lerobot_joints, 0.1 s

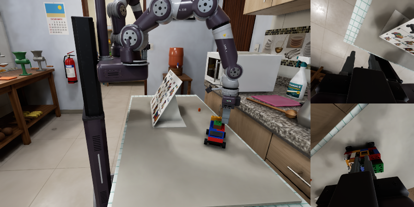R joints 32 49 25 82 0 23 10, 418 -416 934, 0 -1 -100, -66 -75 0, 15. L joints 40 -7 35 118 0 35 -41, 266 361 1139, 0 0 -100, -2 -100 0, 40. Torso joints 858. Base. Camera -119 -949 1262, 32 88 -34, 94 -34 1
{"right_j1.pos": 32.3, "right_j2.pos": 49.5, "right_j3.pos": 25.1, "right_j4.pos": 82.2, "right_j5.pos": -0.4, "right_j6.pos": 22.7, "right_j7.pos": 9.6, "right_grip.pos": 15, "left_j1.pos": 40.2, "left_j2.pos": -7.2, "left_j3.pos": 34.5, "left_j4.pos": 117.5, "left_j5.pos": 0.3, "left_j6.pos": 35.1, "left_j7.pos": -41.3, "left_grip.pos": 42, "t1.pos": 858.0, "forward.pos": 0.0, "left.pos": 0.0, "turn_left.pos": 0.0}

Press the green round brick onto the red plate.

{"right_j1.pos": 32.3, "right_j2.pos": 49.6, "right_j3.pos": 25.2, "right_j4.pos": 82.2, "right_j5.pos": -0.4, "right_j6.pos": 22.5, "right_j7.pos": 9.6, "right_grip.pos": 8, "left_j1.pos": 40.2, "left_j2.pos": -7.2, "left_j3.pos": 34.5, "left_j4.pos": 117.6, "left_j5.pos": 0.3, "left_j6.pos": 35.1, "left_j7.pos": -41.3, "left_grip.pos": 42, "t1.pos": 858.0, "forward.pos": -0.2, "left.pos": -0.2, "turn_left.pos": 0.0}
